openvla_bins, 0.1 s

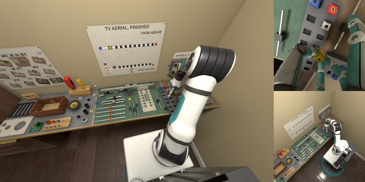R 333 -4 859, 0 64 76, 94 26 -21, 19, tips 0 -18 145, 97 -31 142, 6 16 145, -6 16 144, -94 -31 143. Base. Camera 758, 0 -64 -77

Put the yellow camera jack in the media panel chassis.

143 137 120 128 150 154 28 128 128 128 128 128 128 128 128 128 127 128 128 129 129 129 128 128 128
